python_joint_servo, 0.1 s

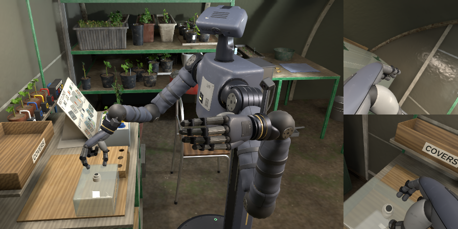R joints 43 8 -45 94 19 -80 58, 592 37 154, 1 34 -94, 100 -3 0, 48, tips 15 15 124, 24 78 125, 6 78 125, -10 40 66, -22 39 60. L joints 9 39 72 132 73 -79 61, 361 487 529, 86 -49 -13, -50 -79 -36, 96, tips 15 12 123, 21 -106 124, 4 -106 125, -13 -107 122, -28 -104 102. Torso joints 761. Base. Camera 564 1028 828, -25 -87 -43, -96 27 0
right.servo_j([0.742, 0.147, -0.788, 1.638, 0.331, -1.394, 1.009])
right.gripper.move(0.048)
right.move_thumb(0.015, 0.015, 0.124)
right.move_index(0.024, 0.078, 0.125)
right.move_middle(0.006, 0.078, 0.125)
right.move_ring(-0.010, 0.040, 0.066)
right.move_little(-0.022, 0.039, 0.060)
left.servo_j([0.153, 0.681, 1.263, 2.309, 1.269, -1.376, 1.070])
left.gripper.move(0.096)
left.move_thumb(0.015, 0.012, 0.123)
left.move_index(0.021, -0.106, 0.124)
left.move_middle(0.004, -0.106, 0.125)
left.move_ring(-0.013, -0.107, 0.122)
left.move_little(-0.028, -0.104, 0.102)
torso.move(0.761)
base.move(0.000, 0.000, 0.000)

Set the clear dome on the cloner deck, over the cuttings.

right.servo_j([0.749, 0.137, -0.799, 1.620, 0.328, -1.378, 1.010])
right.move_thumb(0.014, 0.016, 0.124)
right.move_little(-0.021, 0.040, 0.060)
left.servo_j([0.153, 0.681, 1.262, 2.311, 1.269, -1.376, 1.071])
